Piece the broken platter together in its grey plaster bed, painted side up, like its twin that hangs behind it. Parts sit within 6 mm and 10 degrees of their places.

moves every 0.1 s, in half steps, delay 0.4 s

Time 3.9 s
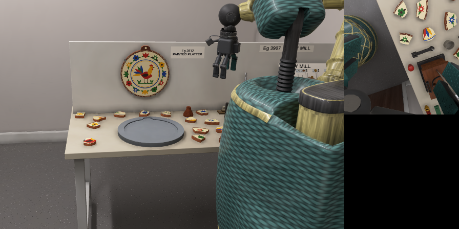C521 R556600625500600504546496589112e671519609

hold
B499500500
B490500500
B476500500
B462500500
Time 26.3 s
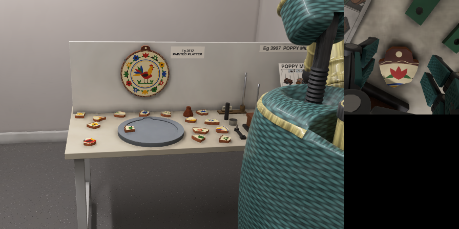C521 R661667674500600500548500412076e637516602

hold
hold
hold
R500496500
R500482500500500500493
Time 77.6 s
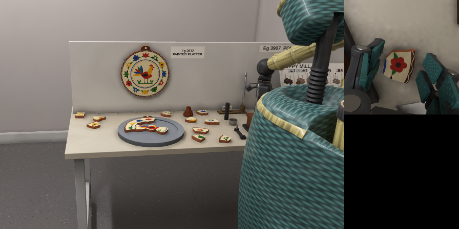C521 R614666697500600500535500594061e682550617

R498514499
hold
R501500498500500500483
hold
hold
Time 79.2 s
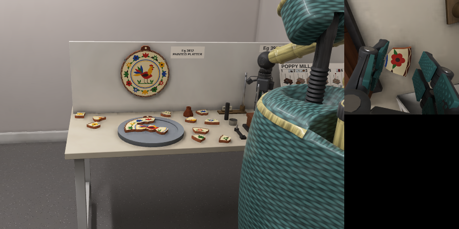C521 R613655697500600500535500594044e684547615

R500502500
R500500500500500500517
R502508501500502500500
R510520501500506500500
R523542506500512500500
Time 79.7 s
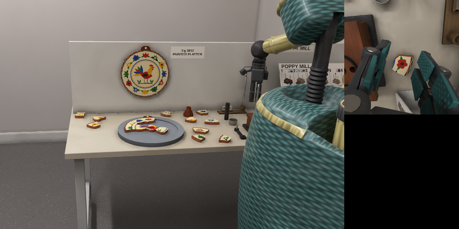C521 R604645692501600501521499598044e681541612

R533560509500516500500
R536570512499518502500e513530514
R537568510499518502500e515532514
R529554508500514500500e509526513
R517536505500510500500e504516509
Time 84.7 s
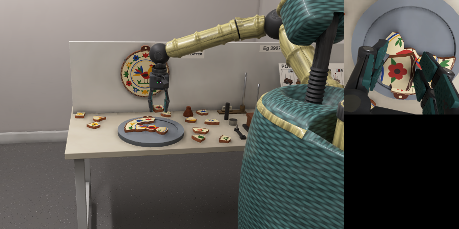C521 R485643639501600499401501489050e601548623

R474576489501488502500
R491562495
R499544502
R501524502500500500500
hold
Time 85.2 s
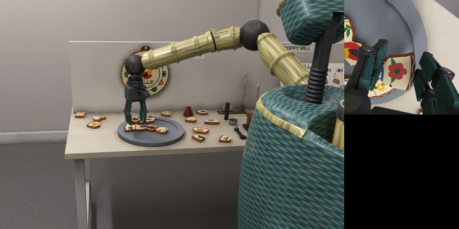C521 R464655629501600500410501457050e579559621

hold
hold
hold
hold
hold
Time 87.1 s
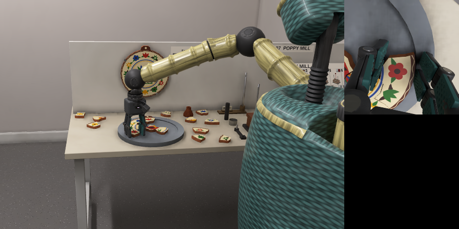C521 R464668628500600500410500456050e576565622

hold
R500500500500500500510
R499500498500500500506
hold
R500500500
hold
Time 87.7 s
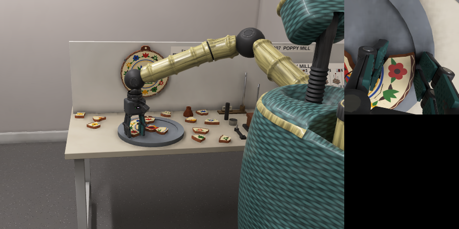C521 R463668629500600500410500456050e576567623

hold
hold
hold
R501496498
R506482500
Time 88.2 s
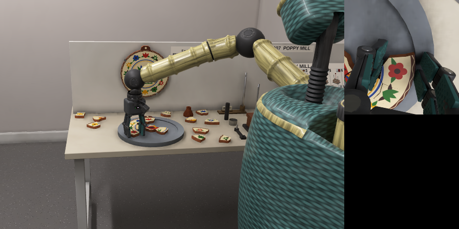C521 R463668629500600500410500456056e576567623

R520470501500504500500
R557474503500516500500
R596486506500524500500
R620494508500528500500e604458521
R626498510500532500500e609462518
R626500508500532500500e609462512
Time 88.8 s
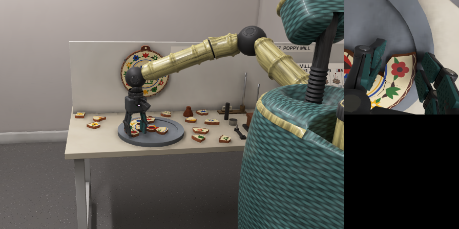C521 R465665629500600500409500458056e578564623

R629500507498532499500e609464505
R628500509499532498500e608468501
R628500509499532498500e611474497
R628500509499532498500e612476494
R630500509501532498500e613480490
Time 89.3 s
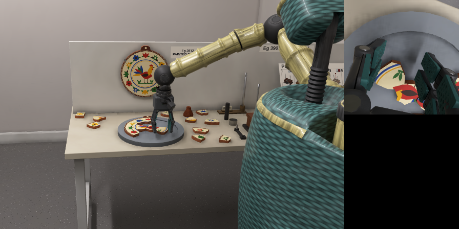C521 R496663631499600500401499484056e605552627

R628500509501532498500e614484486
R626500508499532498500e615490482
R623500507499530498500e612494477
R612504506499528498500e602500476
R578514505501520498500
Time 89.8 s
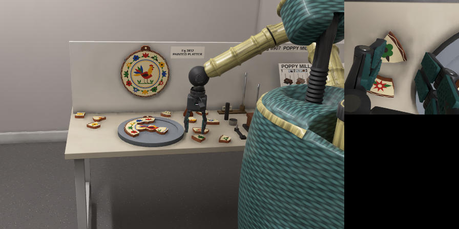C521 R532663634499600500401499514056e636545626

R540522505501510498500
R514516502499504498500
R504504499
hold
hold
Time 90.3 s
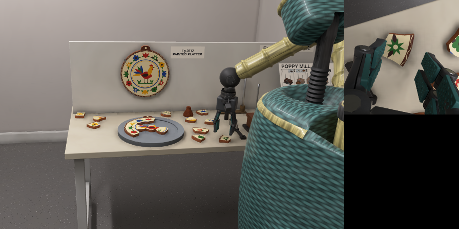C521 R562664636499600500408499539056e664544621

hold
hold
R498500499
hold
hold
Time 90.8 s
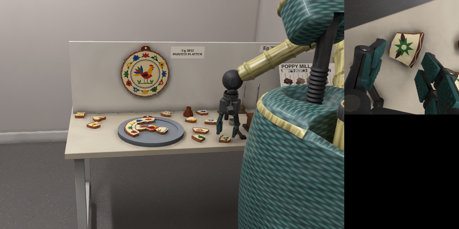C521 R564666636500600499409500541056e665545621

hold
R500508500
R500518500
R500522500
R500518500
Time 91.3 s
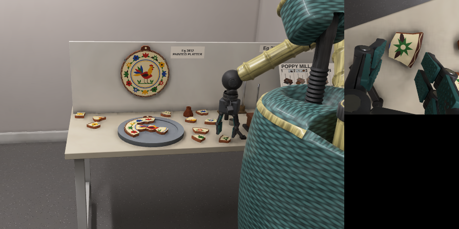C521 R564666636500600499409500541057e665545621

R500510500
R498502499502500501484
hold
hold
hold
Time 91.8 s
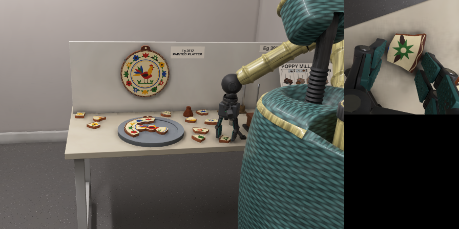C521 R564671636500600499409500541057e663546622

R500496500
R500482500500500500492
R496466501500502500500e510492493
R475452510500516500500e490484493
R448448523498532499500e456474494
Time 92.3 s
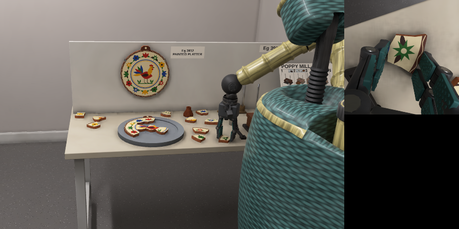C521 R564671636500600500409500541047e663546622

R415466537499550498500e412472503
R394488545501564498500e381480511
R384500551502570501500e371488508
R386502551501572502500e374494505
R386498551501572502500e375500501
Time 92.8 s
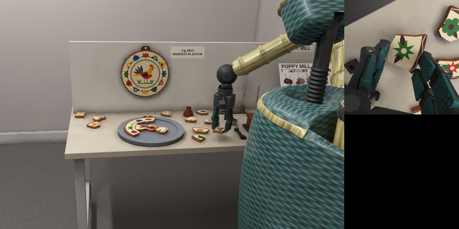C521 R556660640500600499417500556047e660542621

R384498553502572501500e374506496
R386500551502570501500e377514493
R386500551502570501500e380520490
R391500549501568502500e385526487
R403504544501562502500e398530486
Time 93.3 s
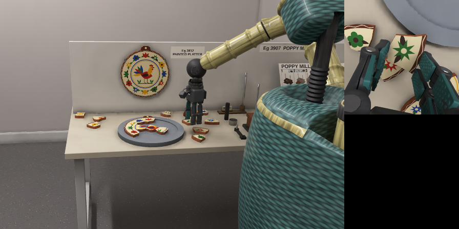C521 R524660654501600499471501596047e625539622

R433514531502542501500e427530492
R466522518502522501500e461524499
R490516507e487512501
R499504502502502501500e498502499
hold
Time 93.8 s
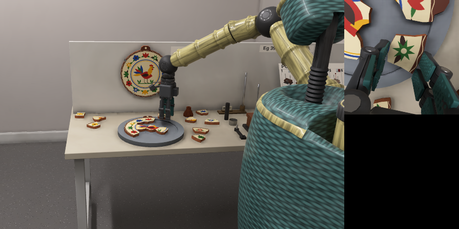C521 R495661666500600499531501595047e593546620

hold
hold
hold
R500498500
R502498501
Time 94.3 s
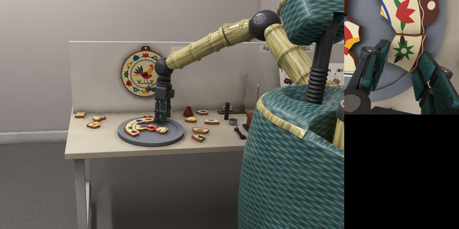C521 R493664668500600500537500593047e587549619

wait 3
R498502499
R498506499
R500514500500502500500
R501516498
R501514498
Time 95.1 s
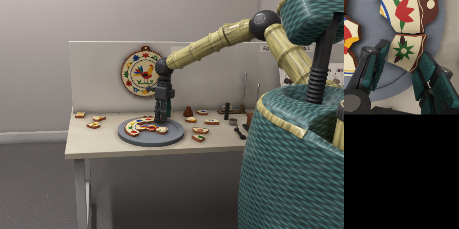C521 R493664668500600500537500593047e588549619

R500510500
R500506500
hold
hold
R500500500500500500510
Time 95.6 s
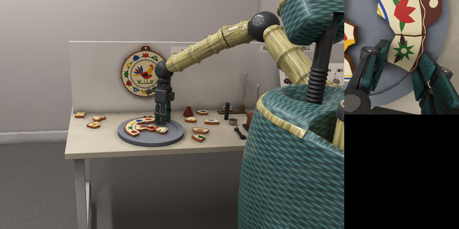C521 R493667668500600500538500592047e587550620

R500500500500500500506
hold
hold
R501492496500498500500
R504478493
R521474477500492500500
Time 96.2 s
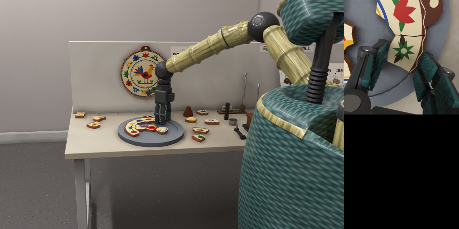C521 R493668668500600500538500592053e586551620

R549480451500480500500
R571488430500470500512e574450494
R580494421500466500500e581452493
R583500417500466500500e579454491
R583500417498466499500
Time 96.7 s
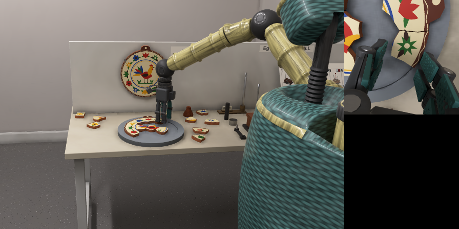C521 R495664666500600500535500594053e589547619

R583500419498466499500
R580502422498468499500
R560510440499474498500e548484492
R535518464499484498500e522500502
R513520485e505506505
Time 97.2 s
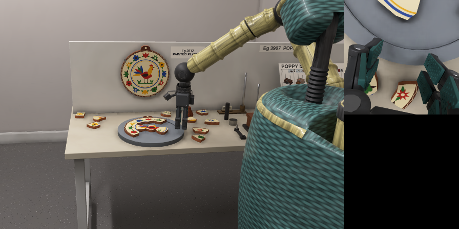C521 R516663644499600501505499600065e610534616

R504510495
R502502499500500500500
hold
hold
R499510502
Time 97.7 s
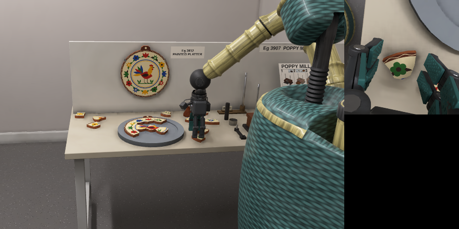C521 R530666631500600500485500599065e620530614

R500520500
R500522500
R500518500
hold
R500502500500500500483
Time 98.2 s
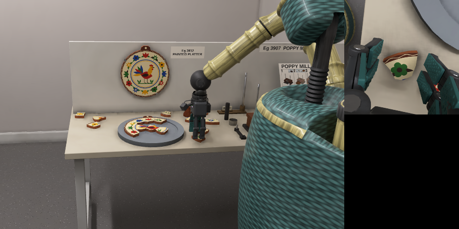C521 R531667631500600500485500599065e620530615

hold
hold
R499500498
R499498498
R500486500500500500492
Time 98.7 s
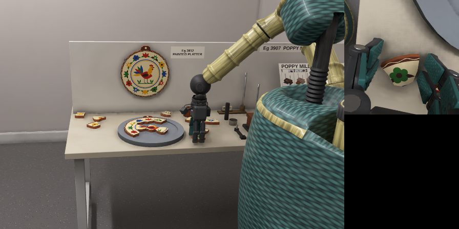C521 R531671631500600500485500599059e618532616

R498470499500496500500
R487450496500482500500
R471442494500464500500
R453462491500442500500e501522519
R439488487500424500500e483540531
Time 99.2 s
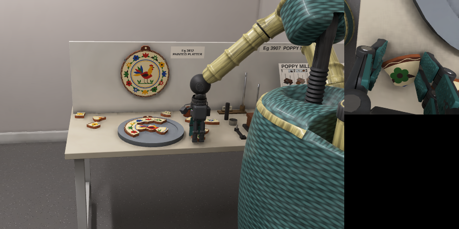C521 R531670631500600500485500599053e618531615

R433502488500416500500e471546531
R431502485500416500500e465546530
R431498485500416500500e463546527
R433500486499416502500e463544523
R437504487499420502500e464542519
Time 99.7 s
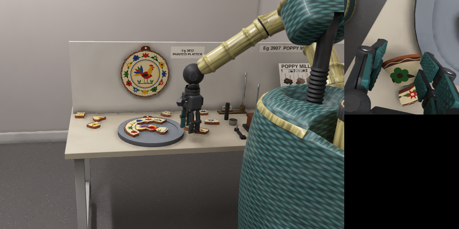C521 R521660629500600500445500584053e619534618

R445506489501430502500e464540517
R461514491501450502500
R480520497500474500500
R492514498500490500500
hold
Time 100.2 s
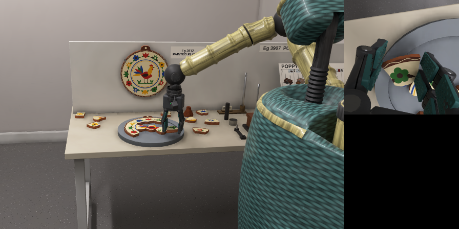C521 R502660625501600499402501519053e609546625

hold
hold
R500502500500500500500
R499506502
R500512500
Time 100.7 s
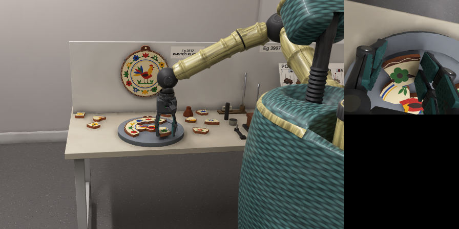C521 R497664624500600500400500493053e604551626

R500516500
R500514500
R500510500
hold
hold
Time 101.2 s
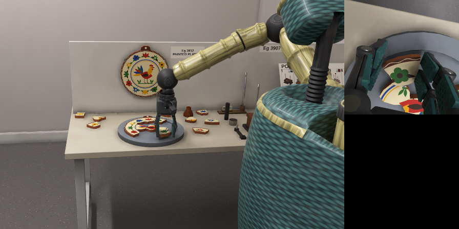C521 R497665624500600500400500493053e604552627

hold
hold
hold
R499500498
hold
hold
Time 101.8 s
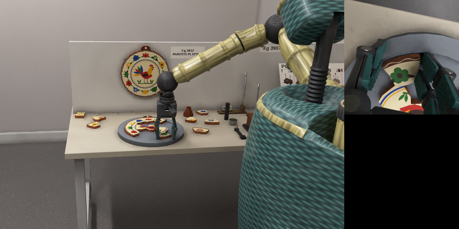C521 R497668624500600500400500493053e603553627

hold
R500498500500500500510
R500498500500500500506
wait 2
R499492502
R503478505500504500500
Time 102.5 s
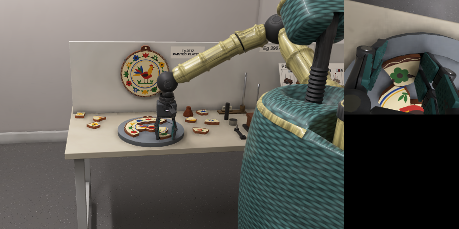C521 R497668624500600500400500493055e603553627

R517472521501522502500e526484497
R539478552503550503500e544480498
R557488578503572505510e552478498
R565496589502582507500e555478497
R566500591500586506500e553480496
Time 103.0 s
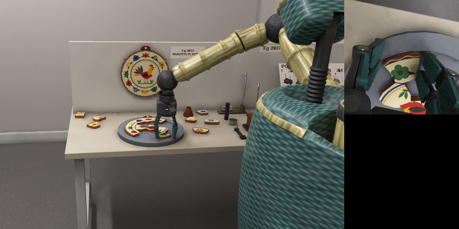C521 R497666625500600500400500495059e604552627

R566498591500586506500e547482494
R567498593500586506500e543484495
R568500592500586506500e539486494
R566500593500588508500e535486493
R566500593499588510500e531488494
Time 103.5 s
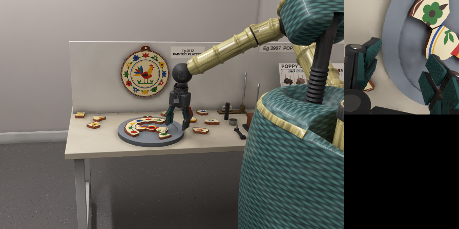C521 R512663645496600503418495558069e618546626

R568500592499586510500e528492495
R567498593499586510500e526494497
R566500593497584512500
R563500594497584512500
R550500597497570510500
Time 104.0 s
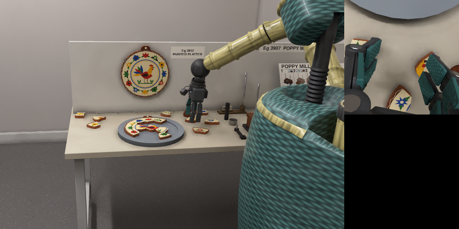C521 R530663671492599507489492599069e629543625

R525500598498544508500
R507510581499522504500
R499520549
R497518520
R497506503502500499500
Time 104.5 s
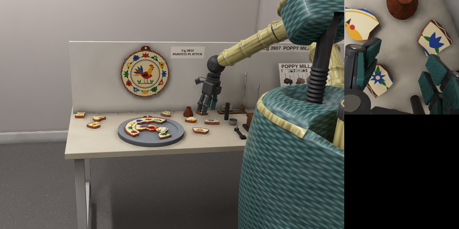C521 R547662698488599512563499578070e633544625

Re502502501
hold
hold
hold
R494510498
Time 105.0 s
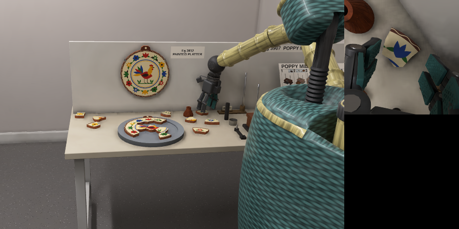C521 R548666711488599512571500571070e630551630

R492524500
R495528503
R498524501
R499512498
R499502498500500500483
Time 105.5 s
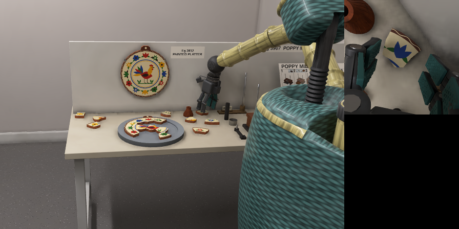C521 R548666711488598512571500571070e630551630

hold
hold
hold
R501496498
R502484494500500500493
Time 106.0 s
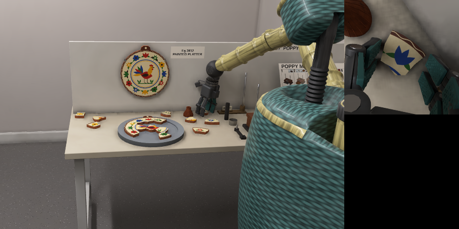C521 R547672711488598512571500571066e628554631

R501470488500500500504
R503448476
R501436459500504500500
R488452432498520499500e498440464
R467480410494540498500
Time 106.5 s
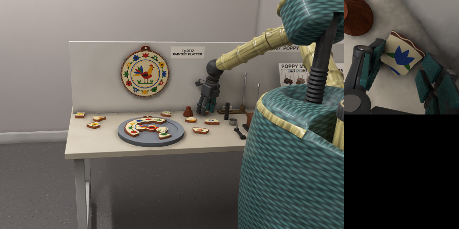C521 R547670710488598512571500571058e629553631

R443496407492562498500
R426498415491578495500
R421498418493584496500
R421500420495584496500e369464433
R421498420499584498500e371474427
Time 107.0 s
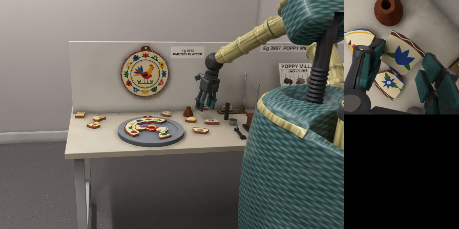C521 R543659693490599513585501553058e628538622

R421498420501584496500e371480421
R421498420501584496500
R422500420503584497500
R427504426505578495500
R435510434507568496500
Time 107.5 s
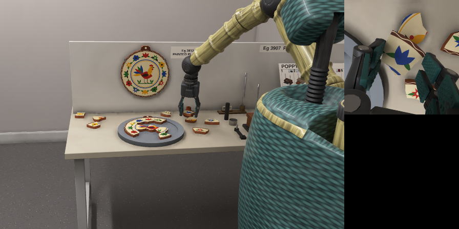C521 R522659671503599511597500476058e592526603

R458520457505544497500
R484526483502520499500
R499516498499506502500
R500504500
hold
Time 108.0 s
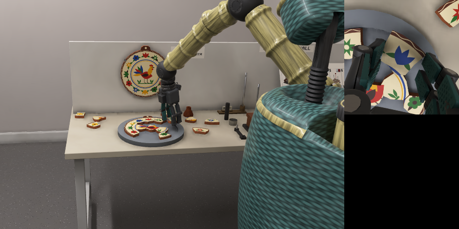C521 R502661651514598510557500418058e559526579

hold
R502502501
R504506501
R502512501
R500518500
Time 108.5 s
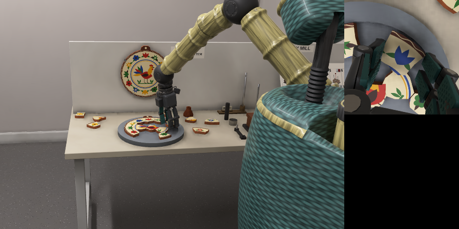C521 R501664650515599509553500415058e554529577

R500516500e498508508
R501510498e500506506
R502504499e499502502
Re499502502
R500500500
